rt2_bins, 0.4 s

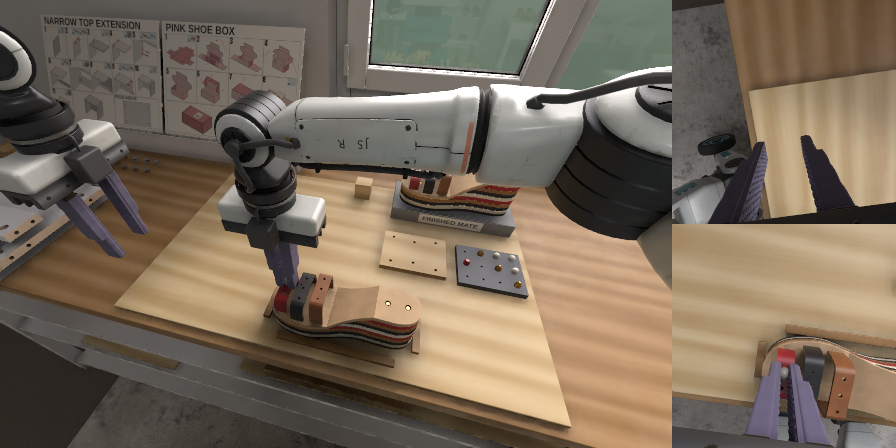R 401 145 90, 0 0 -100, -6 -100 0, 9. L 387 399 151, 0 0 -100, 100 -6 0, 40. Base. Camera 150 15 480, 70 13 -70, 19 -98 0

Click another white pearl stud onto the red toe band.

0 128 129 135 128 128 128 208 128 128 128 128 128 128 176 128 128 128
